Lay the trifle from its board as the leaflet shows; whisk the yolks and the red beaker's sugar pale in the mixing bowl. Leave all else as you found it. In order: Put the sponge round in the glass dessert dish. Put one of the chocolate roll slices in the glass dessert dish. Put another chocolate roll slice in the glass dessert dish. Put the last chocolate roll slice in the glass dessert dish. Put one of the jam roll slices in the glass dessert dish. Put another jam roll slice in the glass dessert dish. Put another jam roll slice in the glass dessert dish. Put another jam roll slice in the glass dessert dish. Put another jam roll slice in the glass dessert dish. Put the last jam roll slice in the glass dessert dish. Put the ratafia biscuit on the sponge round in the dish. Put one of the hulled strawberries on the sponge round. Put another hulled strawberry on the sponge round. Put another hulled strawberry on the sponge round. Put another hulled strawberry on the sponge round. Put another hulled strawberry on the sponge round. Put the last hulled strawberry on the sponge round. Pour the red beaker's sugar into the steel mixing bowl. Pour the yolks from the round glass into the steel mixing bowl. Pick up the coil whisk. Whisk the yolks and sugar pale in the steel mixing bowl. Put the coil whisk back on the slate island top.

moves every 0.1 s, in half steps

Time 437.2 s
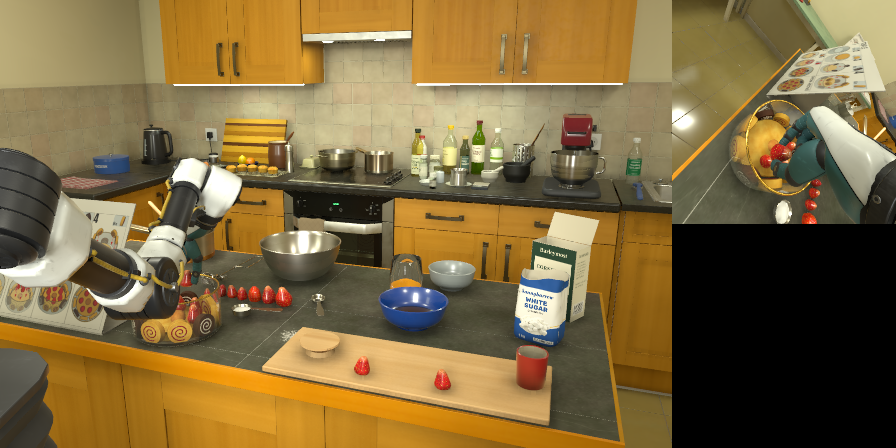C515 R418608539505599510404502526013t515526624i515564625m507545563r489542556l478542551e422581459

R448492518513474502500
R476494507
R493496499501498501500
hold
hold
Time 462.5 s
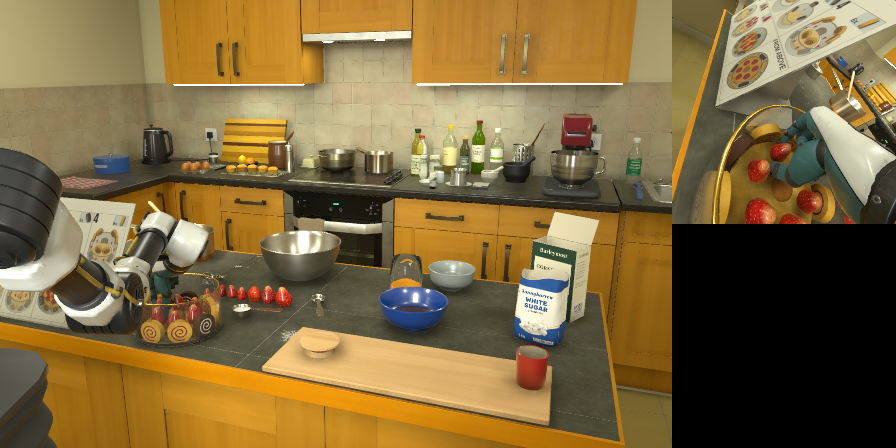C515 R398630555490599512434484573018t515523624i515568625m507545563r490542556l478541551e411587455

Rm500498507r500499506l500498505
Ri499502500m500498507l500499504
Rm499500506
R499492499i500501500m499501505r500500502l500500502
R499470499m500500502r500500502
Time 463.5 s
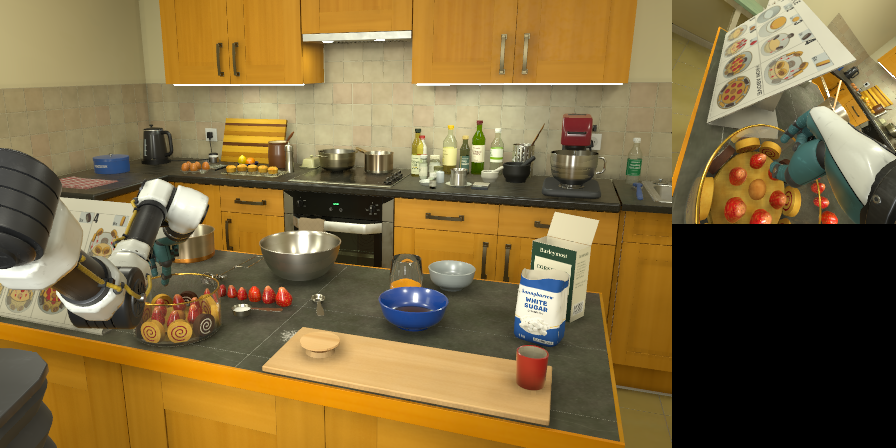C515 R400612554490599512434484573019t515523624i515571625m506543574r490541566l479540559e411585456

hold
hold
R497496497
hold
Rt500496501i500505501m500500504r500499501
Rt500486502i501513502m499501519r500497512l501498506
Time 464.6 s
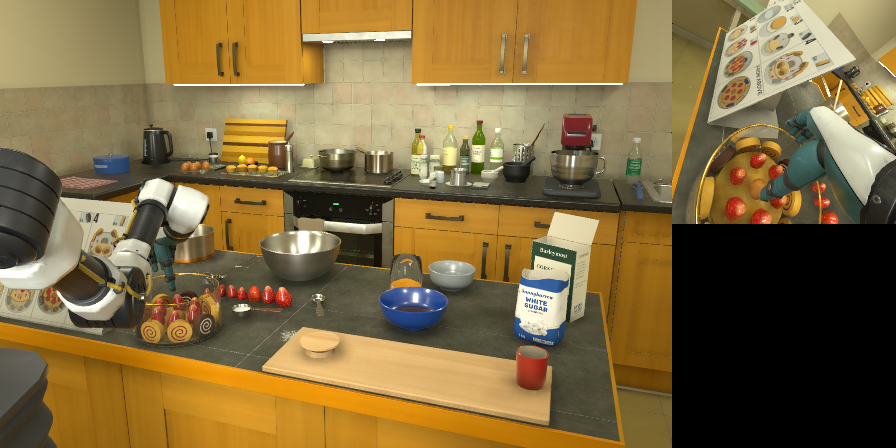C515 R400612555490599512434484573093t515490624i518604625m504594626r487587624l473576610e411585456

Rr501513498l501514495
Rl500506497
R500496497499504501500t500511502i500495501m500494500r500497499l500499501
R514496492494516503500i500489501m500488500r500489499l500495502
R534494483487532504500i500491500l500493504
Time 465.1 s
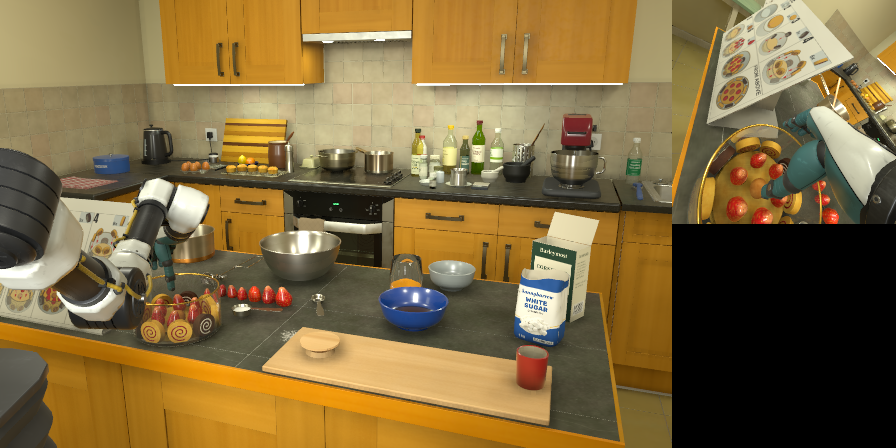C515 R401612554489599511437485576088t515495624i521598627m504600626r488599622l472599605e412586456

R557496475480552508500t500505500m500496500l500499501
R571494469477566511500m500498500r500498500l500498501
R578494465480574511500t500503500i500501500
R580494464483576511500t500501500
R581496462486576511500t500499500
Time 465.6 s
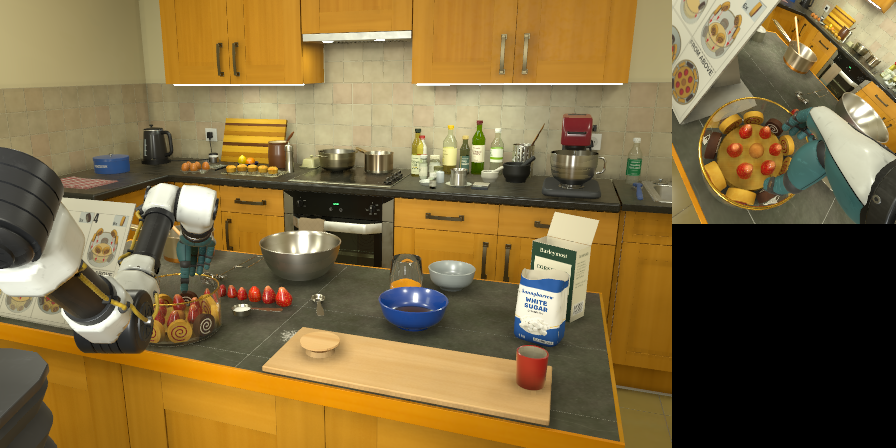C515 R418611547483599502488496599078t515501624i521594626m504594626r488594621l473593608e416593449

R584494460489576511500t500499500i500499500
R587494457496576510500
R588494455501576510500
R591496453507576510500
R595494451513578507500
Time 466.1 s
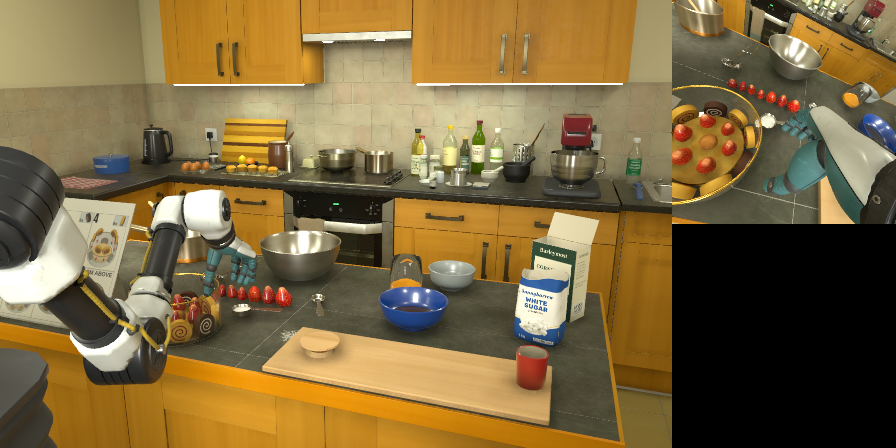C515 R441610537477596513553501585078t515500624i521593626m504594626r488594621l473592608e423601440

R598494448518576507500
R601494446525572506500
R607496443534570506500
R609498440540566506500
R609498440545558509500
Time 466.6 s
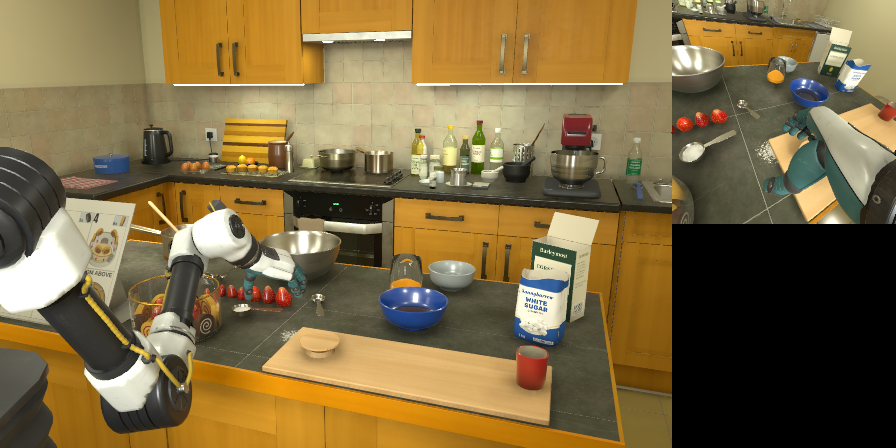C515 R468610525490587548593491536078t515500624i521593626m504594626r488594621l473592608e436608423

R607498443549548507500
R605498444549540507500
R595498448548530509500
R588498453547522510500
R582500458542516512500
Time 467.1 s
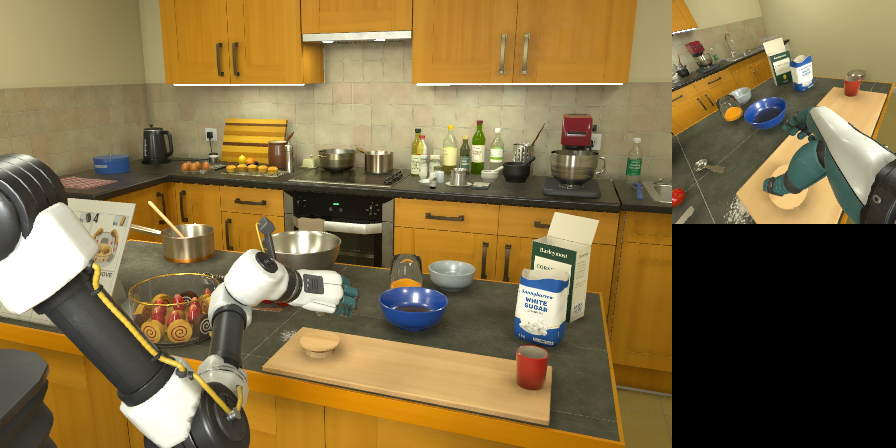C515 R495609513504560580600492501078t515500624i521593626m504594626r488594621l473592608e460604397

R570498465535510510500
R557498472530506510500
R531498483
R511498494
hold
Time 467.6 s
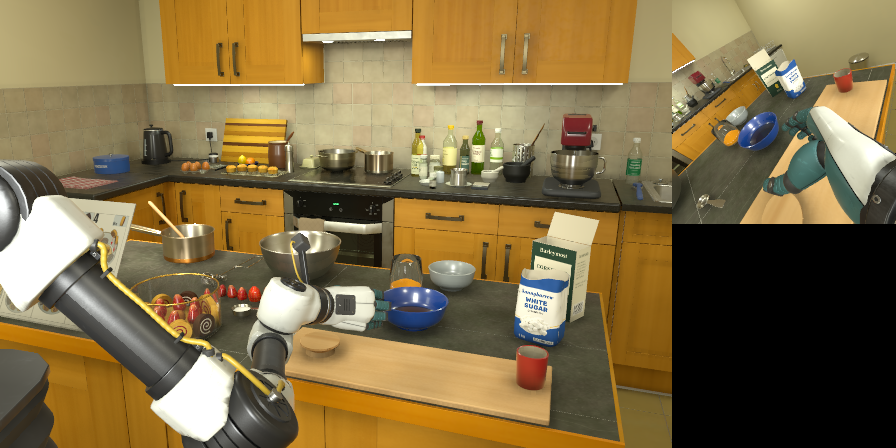C515 R507609507505543590600499495078t515500624i521593626m504594626r488594621l473592608e473595386

hold
R497498500501500501500
hold
hold
R499496501
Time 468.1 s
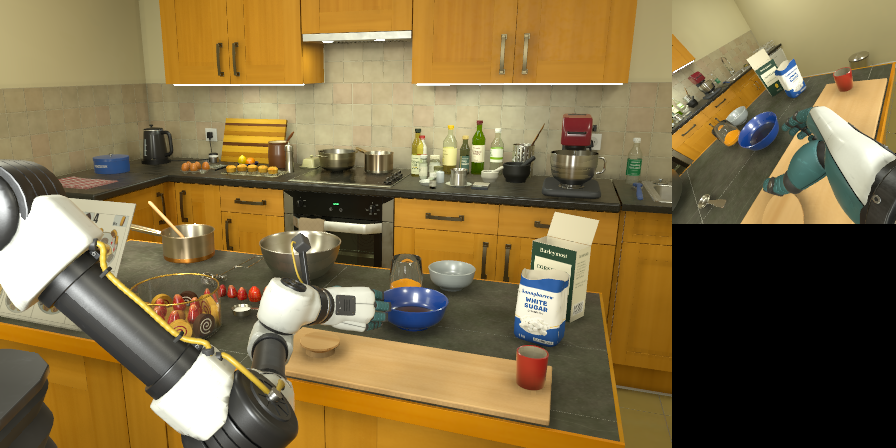C515 R507609507504542590600500495078t515500624i521593626m504594626r488594621l473592608e473594386

B500499500
B499494498
B497488496
B496482494
B495477492
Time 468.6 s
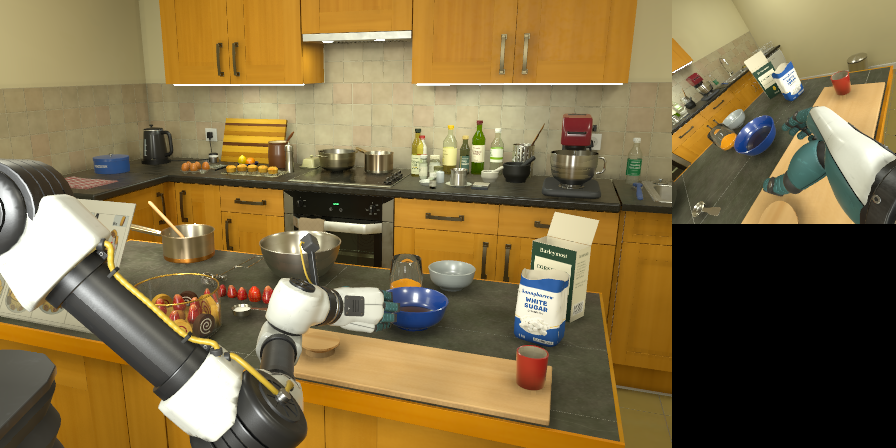C515 R513608505506543590600500494078t515500624i521593626m504594626r488594621l473592608e478594384

B494472490
B492467488
B492464487
B491461486
B491460486
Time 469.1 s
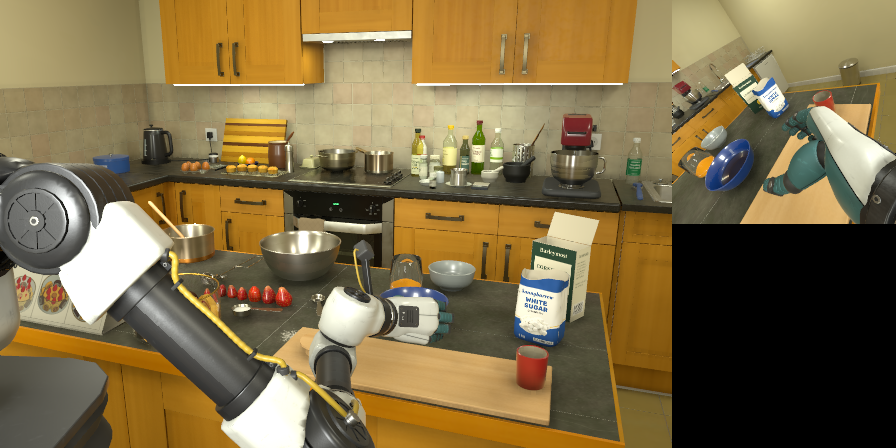C515 R534609495509543590599500490078t515500624i521593626m504594626r488594621l473592608e495594375

B490458485
B490459485
B491459486
B492461487
B492465488
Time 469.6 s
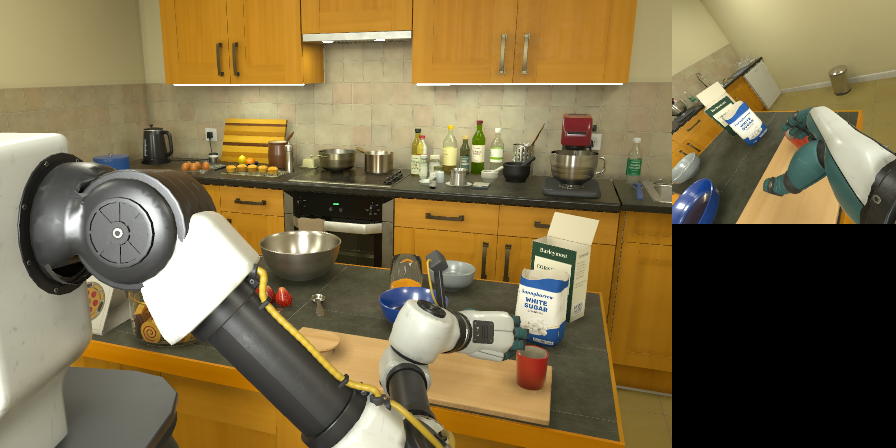C515 R562609480514542589599500485078t515500624i521593626m504594626r488594621l473592608e517594362

B492469489
B494474491
B495478492
B496484494
B498490496
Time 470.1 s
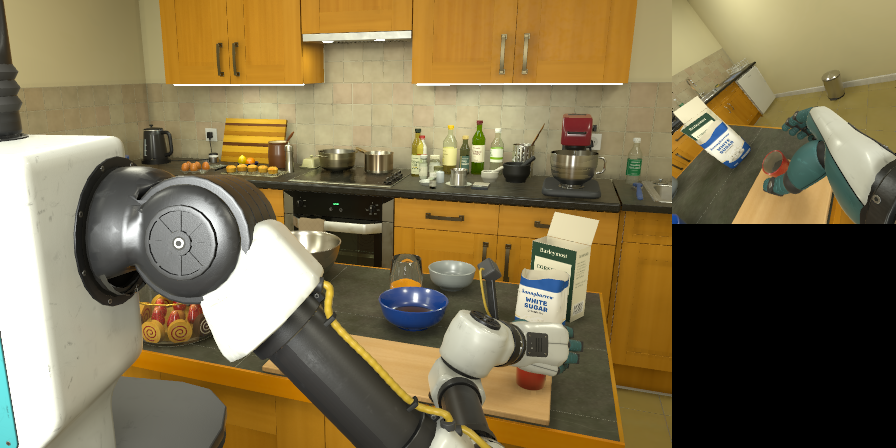C515 R580608469517543589598500481078t515500624i521593626m504594626r488594621l473592608e529595353

hold
hold
hold
hold
hold
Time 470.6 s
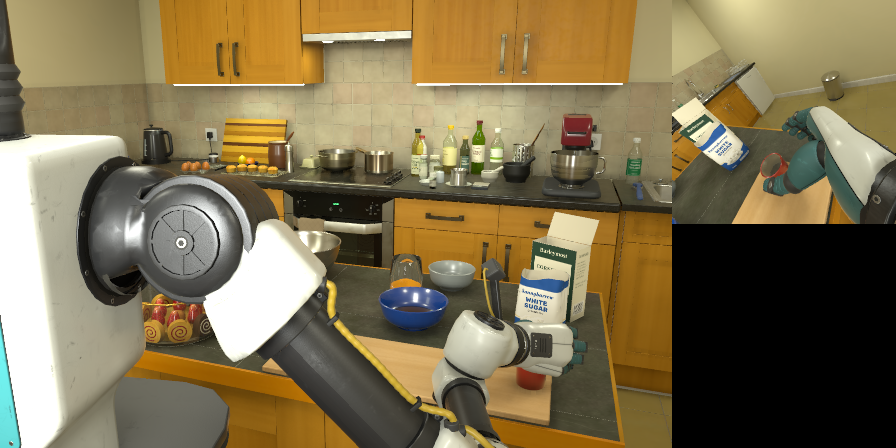C515 R581608468518543589598500480078t515500624i521593626m504594626r488594621l473592608e530595353

hold
hold
hold
hold
R501524521
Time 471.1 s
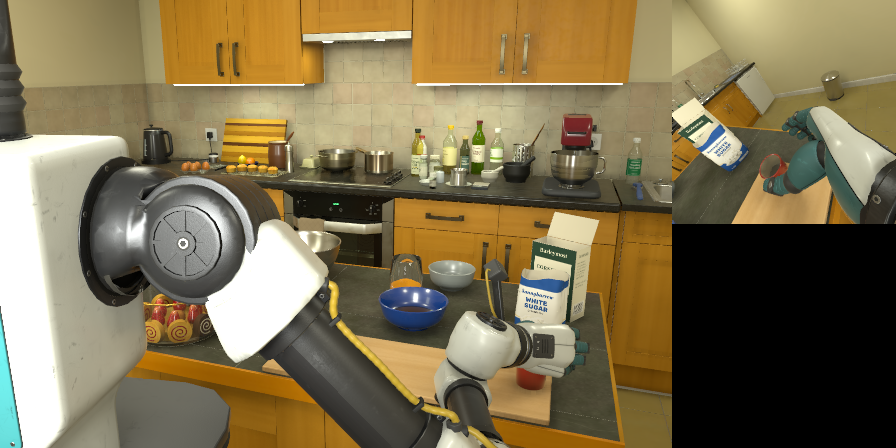C515 R582609468518543589598500480078t515500624i521593626m504594626r488594621l473592608e530594353

R508550542
R509566555500502500500
R508564554
R505554545
R504538535
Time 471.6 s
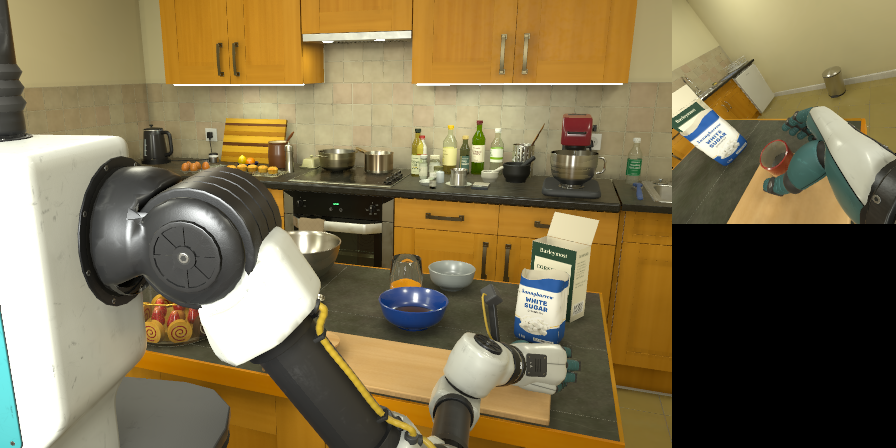C515 R584623479518543589598500480078t515500624i521593626m504594626r488594621l473592608e518605369

R503522525
R501514518
R500506508
hold
hold
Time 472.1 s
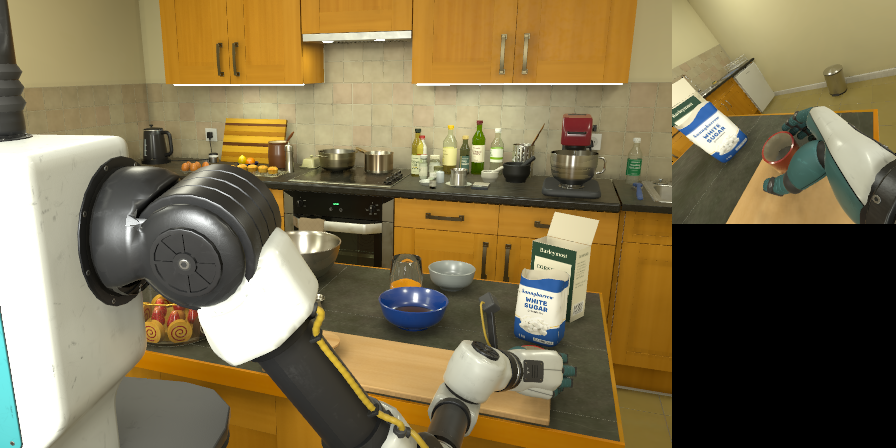C515 R585627484518542589598500480078t515500624i521593626m504594626r488594621l473592608e516605375

hold
Rt500505500i500496500m500495500r500494500l500494501
Rl500494501
Ri500496500m500495500r500495500l500495501
Rt500504500i500496500m500495500r500495500l499500499
Rt500504500i500496500m500495500r500495500l499502498
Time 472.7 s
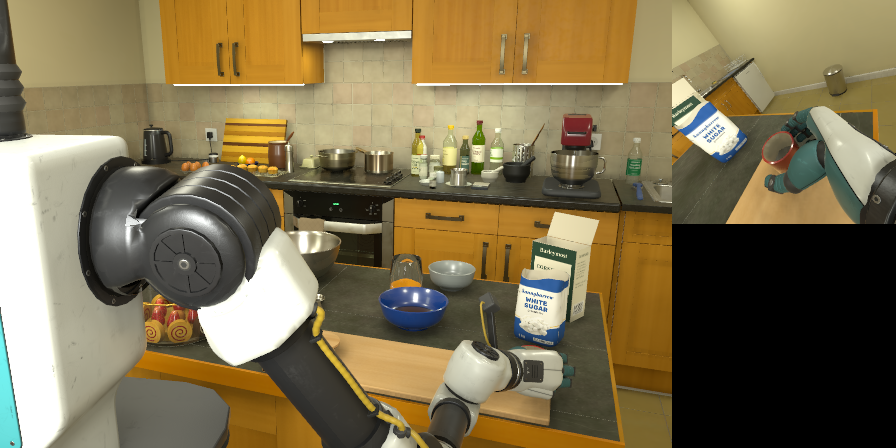C515 R585627483518543589598500480069t515505624i521589626m504588626r488588621l474583611e516605375

Rt500504500i500496500m500495500r500495500
Rt500504500i500496500m500495500r500495500
Rt500504500i500495500m500495500r500495500l500497499
Rt500504500i500495500m500495500r500495500l500494500
Rt500504500i500495500m500494500r500495500l500494500
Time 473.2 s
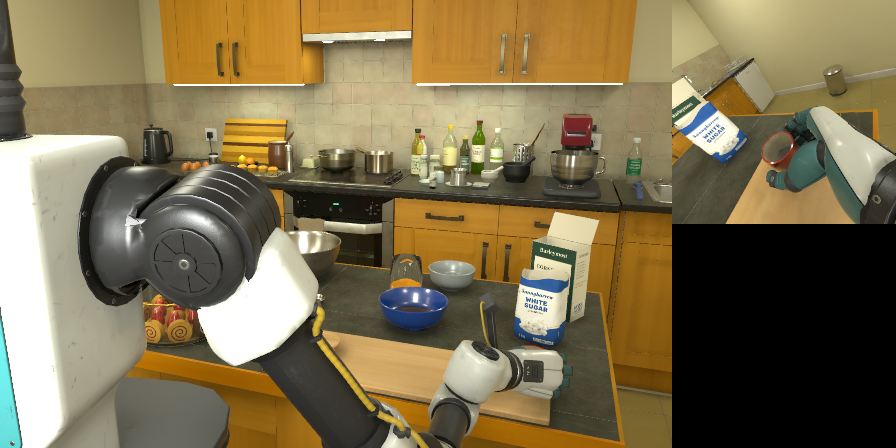C515 R585627483518543589598500480055t515511624i521582626m504580626r488580621l473583609e516605375

Rt500504500i500495500m500494500r500495500l500494500
Rt500504500i500495500m500500499r500495500l500494500
Rt500499500i500495500r500495500l500494500
Ri500494500r500501500l500494500
Rt500508499i500497499m500496500r500499500l500499500
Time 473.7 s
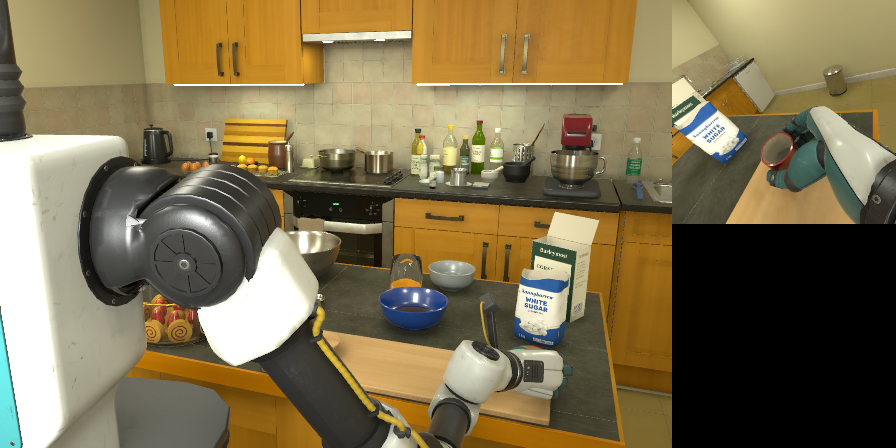C515 R585627483518543589598500480050t515512625i521575626m504578625r488574622l473573609e516605375

Rt501519498i500495499m500494500r500499500
Rt502526496i500491498m500492499r500497500
Rt501523496
R497490500t501523496i500487498m501491498r500496499l500498500
R497476500
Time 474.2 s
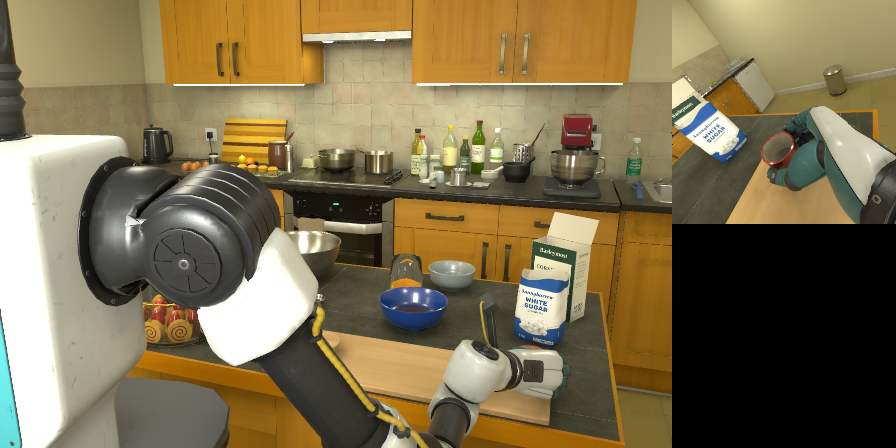C515 R585627483518543589598500480045t515515624i521575625m504576625r487574622l473572609e516605375

R501454499501498499500
R509434497500496497500m500492498
R530424490497494497500
R558424482494488494500
R581428477493484493500
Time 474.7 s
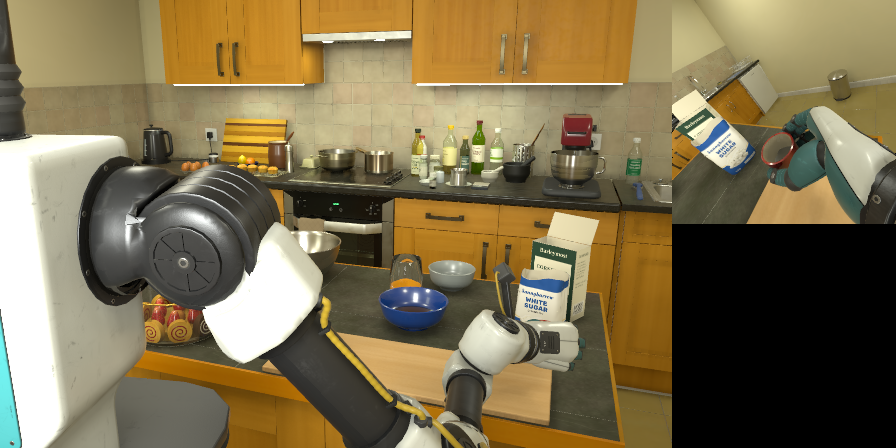C515 R589615482516543589599498483045t515515625i521574626m504576625r487574622l472571609e525600371

R589432474492482491500
R589434474492480491500
R589436474492480491500
R588436475492482491500
R581440477493484493500
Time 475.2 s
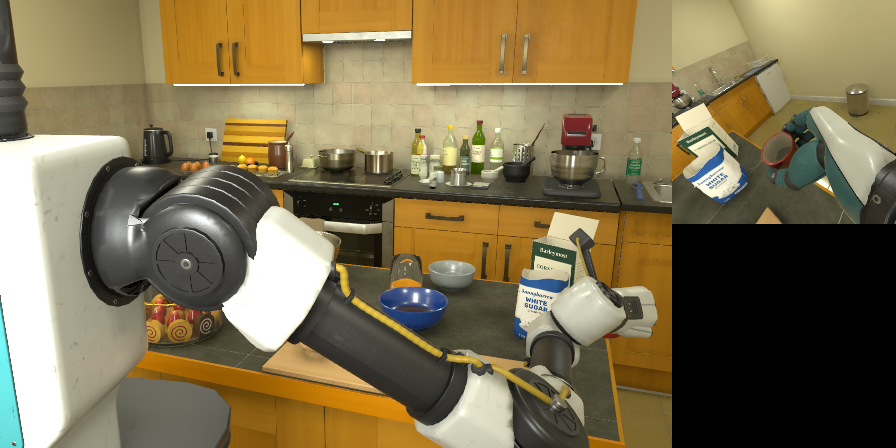C515 R614598476503549587600490502045t515515625i521574626m504576625r487574622l472571609e541583368

R574444478493486493500
R565450481493488493500
R555458482493488496500
R548462483493490496500
R531472489496492496500
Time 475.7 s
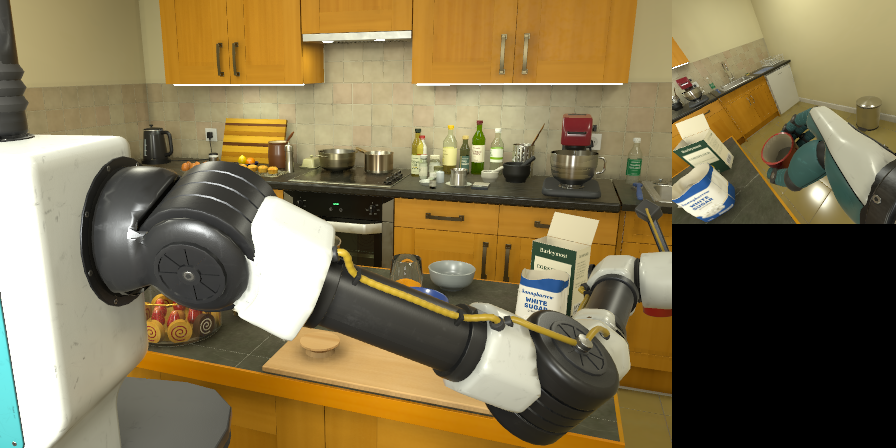C515 R631587471496554584598486514045t515515625i521574626m504576625r487574622l472571609e548571373

R511484494
hold
hold
hold
hold
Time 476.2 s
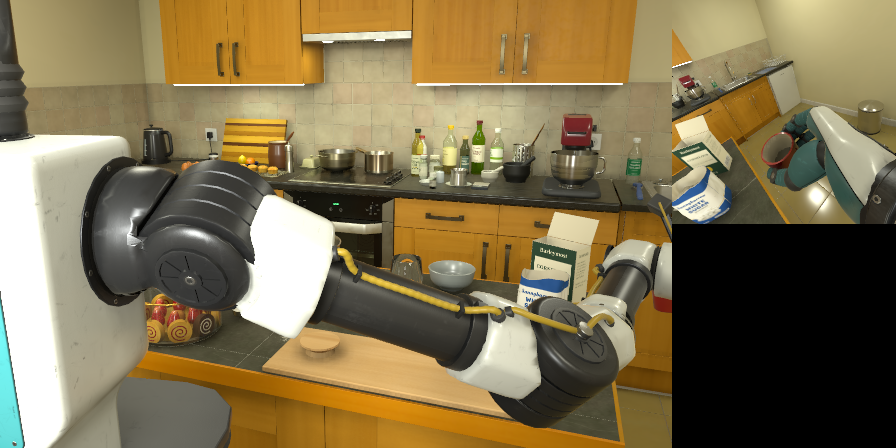C515 R633586471495555584598485516045t515515625i521574626m504576625r487574622l472570609e548569375

Rt500523495
R492494497
hold
hold
hold
hold
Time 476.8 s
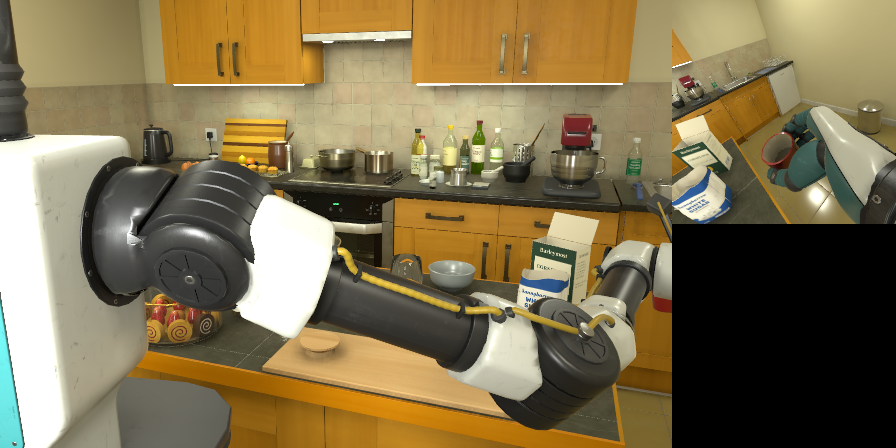C515 R633585471495555584598485516045t515515624i521574626m504576625r487574622l472570609e548569374

B504501506
B511502518
B519504530
B526507541
B532509551
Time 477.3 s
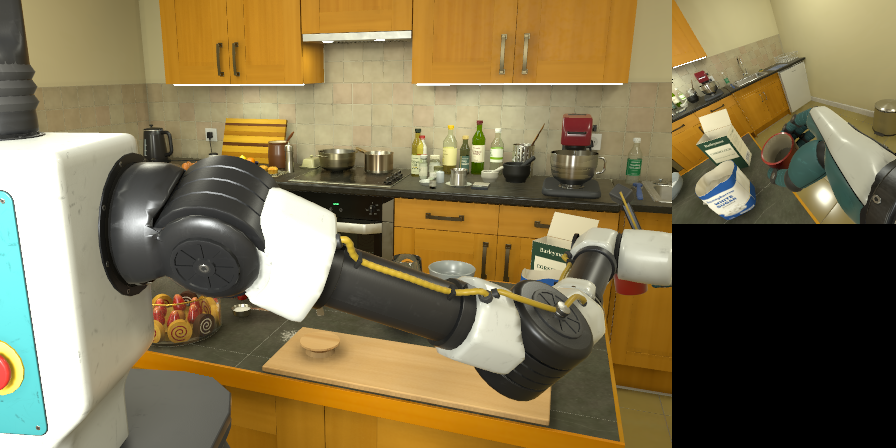C515 R626585489489554583596485522045t515515624i521574626m504576625r487574622l472571609e547569393

B538510560
B541511566
B544512573
B546513576
B547513575
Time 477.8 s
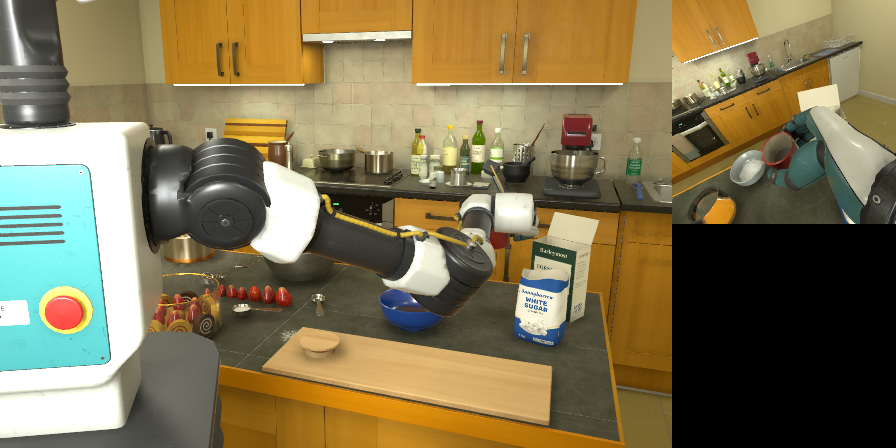C515 R581586565467555577586485548045t515515624i521574626m504576625r487574622l472571609e534569446

B546513574
B544513572
B541511566
B536509558
B530508549
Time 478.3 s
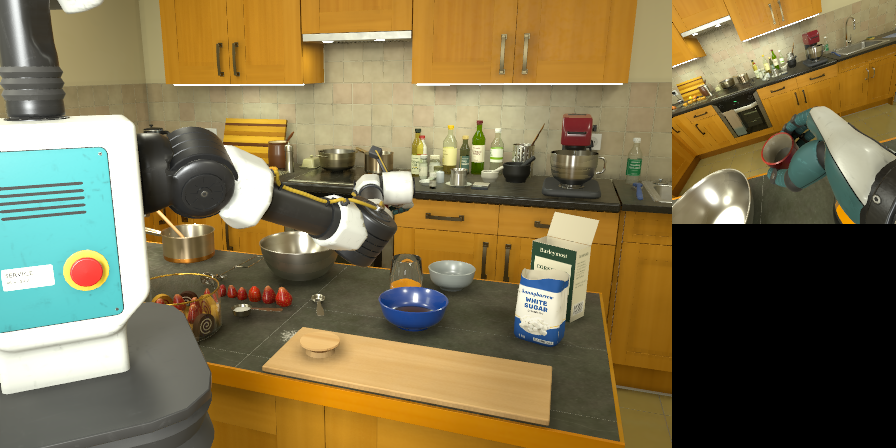C515 R520586622448555566571485569045t515515624i521574626m504576625r487574622l472571609e507569494

B525507540
B517504528
B509502515
hold
hold
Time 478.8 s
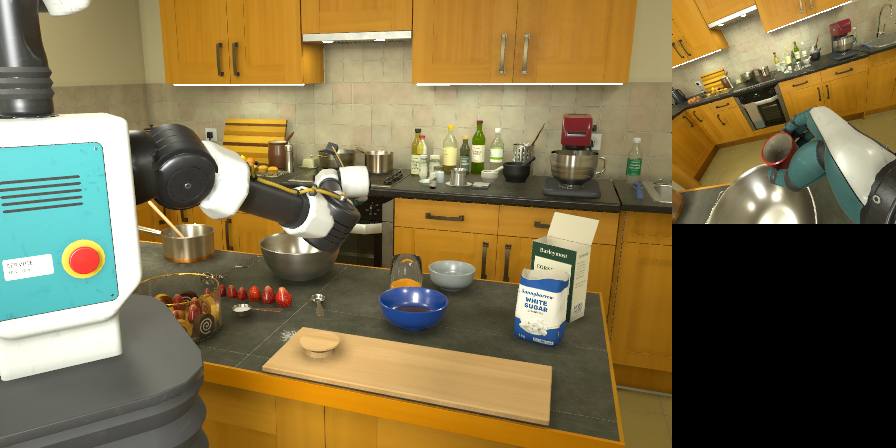C515 R496586638442555560565485575045t515515624i521574626m504576625r487574622l472570609e494569508

hold
hold
hold
hold
hold
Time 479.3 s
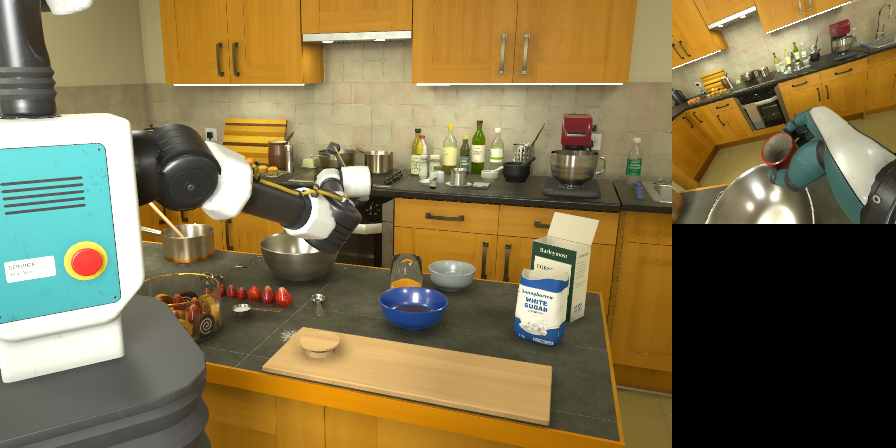C515 R497585637442555561565485575045t515515624i521574626m504576625r487574622l472570609e494569509

hold
hold
R493510490500500494500
R486528486502500487500
R478550483500502480500
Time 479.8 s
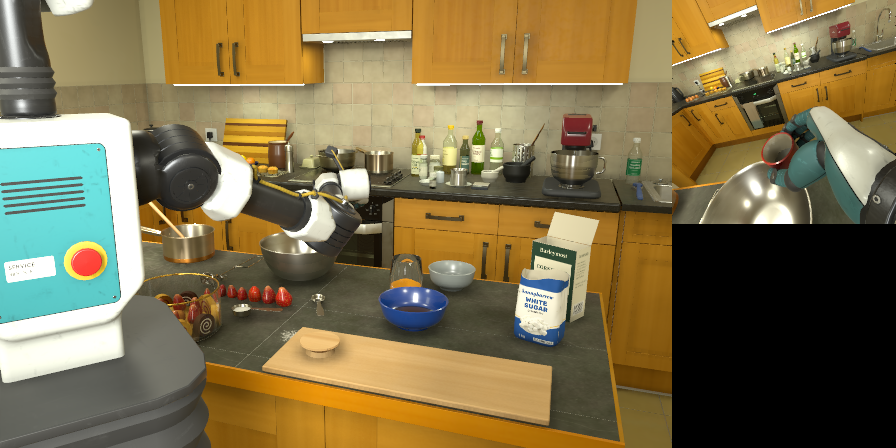C515 R497588636444556561564484575045t515515624i521574626m504576625r487574622l472570609e494571508

R473560481502502473500
R470548484503502460500
R468526487503500449500
R466508491503500443500
R468506493503500441500
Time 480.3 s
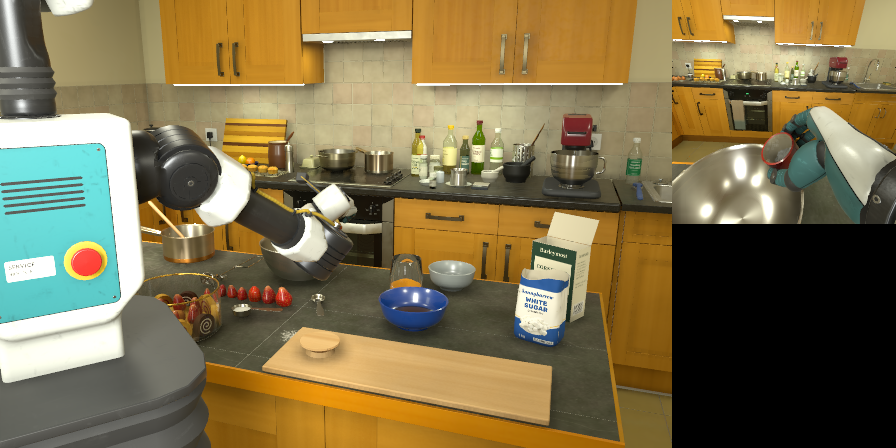C515 R491599634465570562556462574045t515515624i521574626m504576625r487574622l472570609e489581504

R468506495503500441500
R468508495503500443500
R466512497503500446500
R469518497503500449500
R473520496503498452500
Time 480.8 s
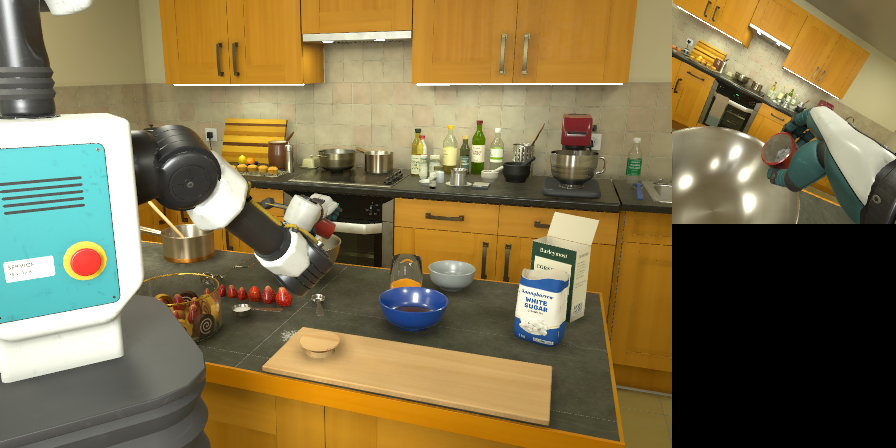C515 R484604633506576565528437572045t515515624i521574626m504576625r487574622l472570609e480589504

R476522496502498456500
R482520496500500458500
R483518497502500459500
R486512497503500460500
R487508496503500463500
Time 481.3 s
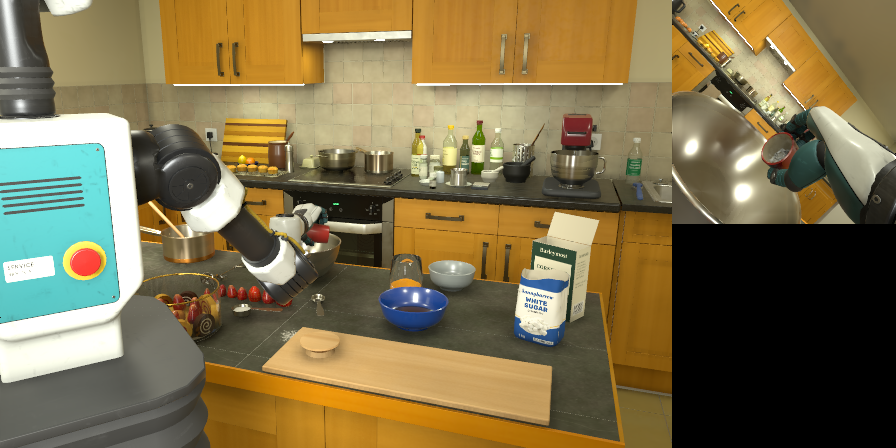C515 R480610633533567566503430571045t515515624i521574626m504576625r487574622l472570609e474592505

R487502496502500465500t502524495i499487497m500491498l500499500
R487496496502498467500
R489488497502498470500
R490484496502500470500
R490484496500500472500
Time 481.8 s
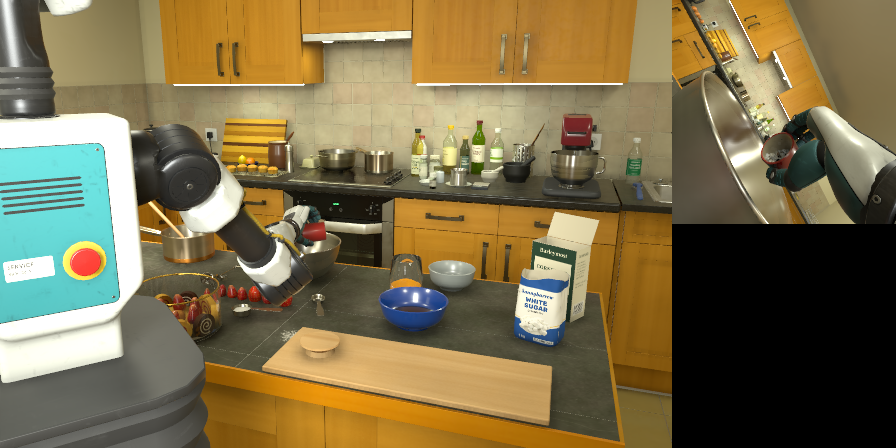C515 R479609633549556567484430570045t517515624i520574625m503575625r487573621l472570609e471593505

R490482496502500473500
R490482496502500476500
R490482496502500476500
R490482496500500477500
R490484496502500479500
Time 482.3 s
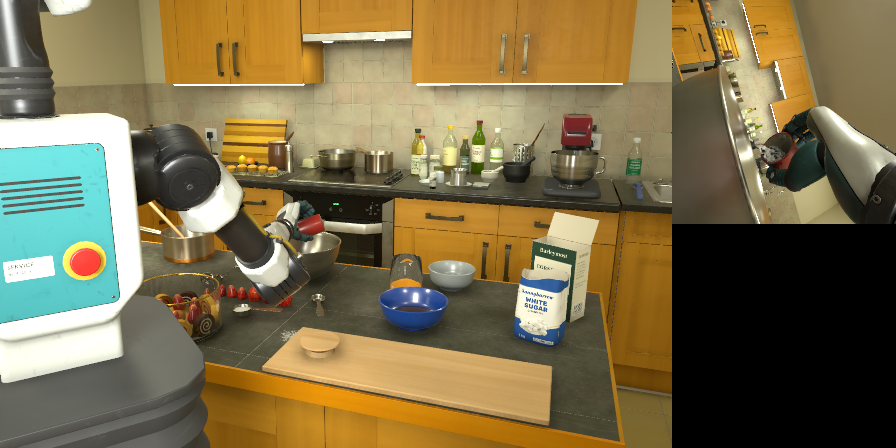C515 R477605633561541567467436569045t517515624i520574625m503575625r487573621l472570609e470593505

R493486496502500479500
R493488496500500480500
R493488496502500482500
R493490496502500482500
R493492496500500483500
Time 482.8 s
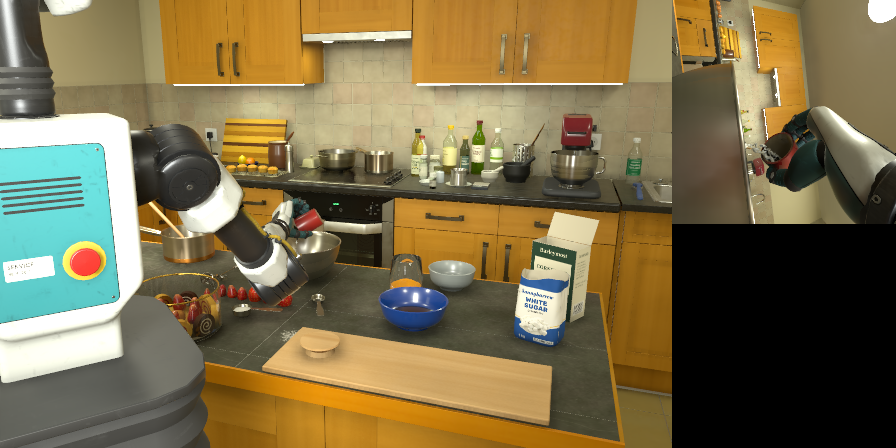C515 R475603633568529568457441569045t517515624i520574625m503575625r487573621l472570609e470593506

R494492497500500486500
R496492496
hold
hold
hold
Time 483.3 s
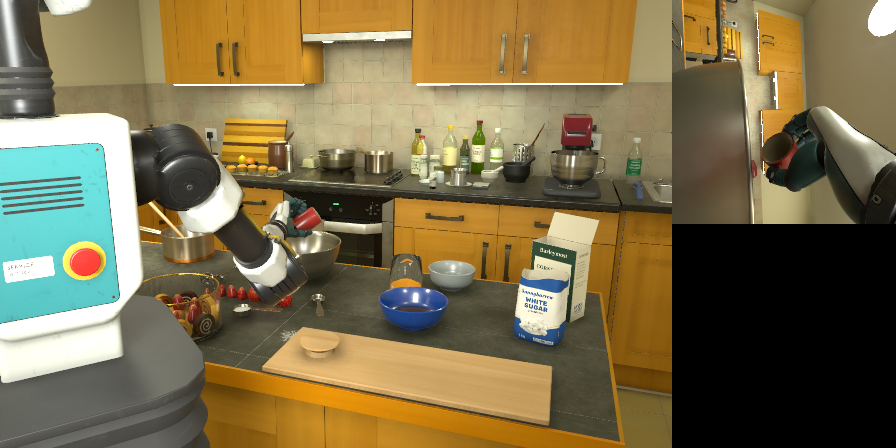C515 R475603633569525568453444569045t517515624i520574625m503575625r487573621l472570609e469593506

R500494497501500499500
hold
hold
hold
hold
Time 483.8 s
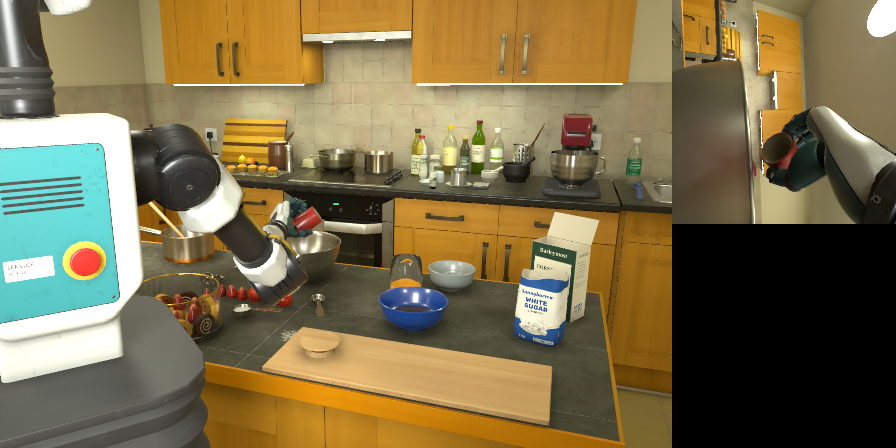C515 R475602633570524568453444568045t517515624i520574625m503575625r487573621l472570609e469593506

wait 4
R500494497
hold
hold
hold
R503498497498500516500
R509504497498500535500
R517512497498500552500
R521520496498500564500
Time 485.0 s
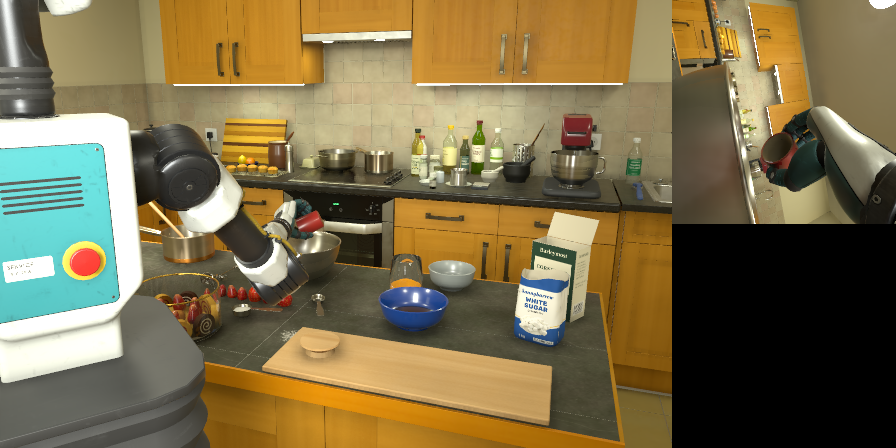C515 R477605633563539567466436569045t517515624i520574625m503575625r487573621l472570609e470593506

R523518497498500569500
R521510496498500569500
R521494496498500566500
R521480496497500565500
R523472497498500561500
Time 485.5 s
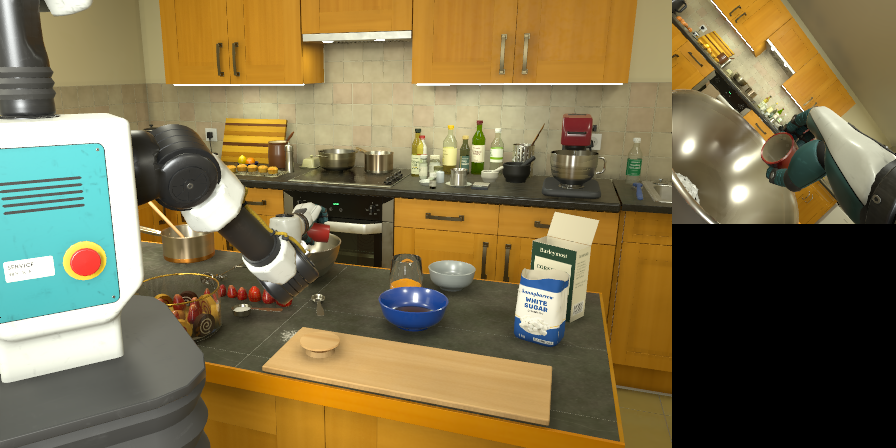C515 R481609633533567566503429571045t517515624i520574625m503575625r487573621l472570609e475591505

R524468499497500559500
R528468497497500562500
R530470496497502565500
R523472486495502564500
R507470473495502561500
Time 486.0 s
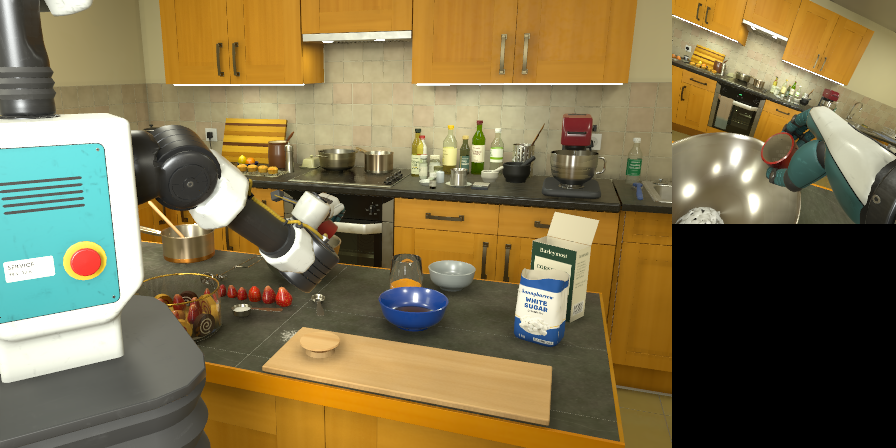C515 R487603633492577564539444573045t517515624i520574625m503575625r487573621l472570609e485585504

R481470455493504549500
R457470439491506534500
R436472426493508524500
R426476419496510524500
R419484412498514527500
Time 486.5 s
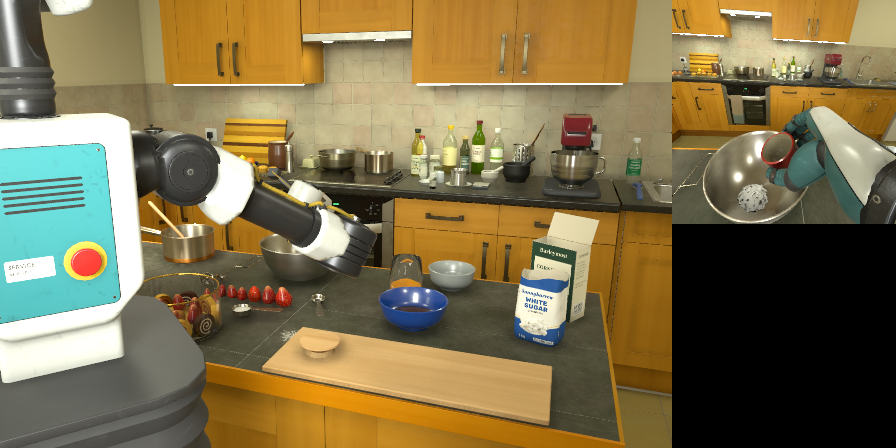C515 R475596618467572561561467572045t517515624i520574625m503575625r487573621l472570609e502575494

R413492406501518530500
R413500406505524534500
R416506409508526534500
R424510420510526533500
R433512432511524528500
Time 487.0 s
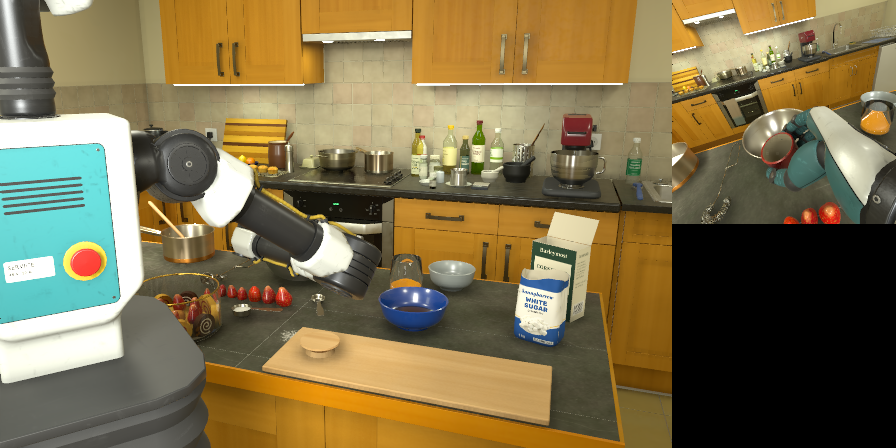C515 R455596595462559571581484556045t517515624i520574625m503575625r487573621l472570609e500586484

R441514440513524527500
R445518444511522526500
R452522452510520524500
R461524460508518520500
R478516477506512511500
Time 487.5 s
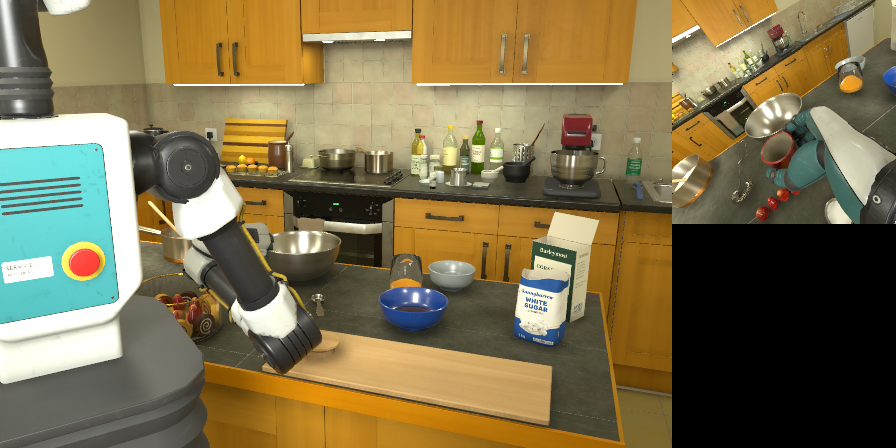C515 R443601582465544583592499539045t517515624i520574625m503575625r487573621l472570609e475610469

R489506491
R497500500501500501500
hold
hold
R497496497
